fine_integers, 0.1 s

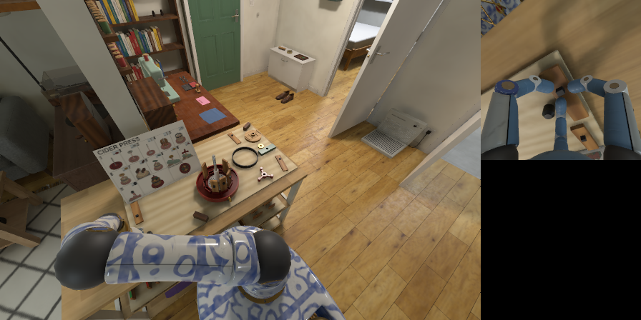R 430 343 21, -1 0 -100, 86 52 -1, 25, tips 0 -20 132, 18 10 132, -17 10 132. Base. Camera 5 108 856, 55 -36 -75, -55 -83 0
42993,34271,2106,-15396,-27299,32,2481,0,-2049,13224,1803,996,13229,-1737,1018,13215,0,0,0

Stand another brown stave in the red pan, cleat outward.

42980,34279,2028,-15388,-27296,40,1571,0,-1566,13225,1409,799,13229,-1341,822,13214,1,2,-1
